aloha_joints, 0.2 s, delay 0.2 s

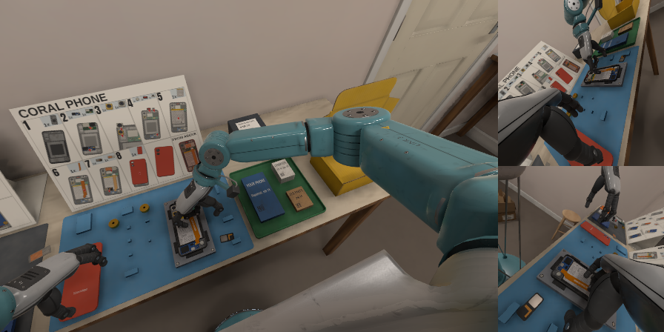R joints 70 22 -91 86 86 -55 -25, 406 -11 38, -17 -14 -98, 5 99 -15, 46, tips 15 8 116, 14 93 116, 6 44 74. L joints -8 60 -11 140 43 -60 13, 332 240 99, 0 0 -100, -82 57 0, 75, tips 15 -2 124, 21 -92 126, 4 -91 125. Torso joints 340. Base. Head -23 52. Camera 127 -28 587, 57 -24 -78, -39 -92 0
[-0.137, 1.047, -0.196, 2.442, 0.756, -1.056, 0.235, 0.78, 0.015, -0.002, 0.124, 0.021, -0.092, 0.126, 0.004, -0.091, 0.125, 1.215, 0.389, -1.581, 1.507, 1.510, -0.959, -0.435, 0.48, 0.015, 0.008, 0.116, 0.014, 0.093, 0.116, 0.006, 0.044, 0.074, 0.340, 0.000, 0.000, 0.000, -0.400, 0.900]

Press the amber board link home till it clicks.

[-0.135, 1.046, -0.198, 2.443, 0.754, -1.058, 0.236, 0.78, 0.015, -0.002, 0.124, 0.021, -0.091, 0.126, 0.004, -0.091, 0.125, 1.220, 0.395, -1.584, 1.511, 1.512, -0.970, -0.430, 0.41, 0.014, 0.009, 0.115, 0.015, 0.084, 0.116, 0.006, 0.044, 0.073, 0.340, 0.000, 0.000, -0.001, -0.399, 0.900]
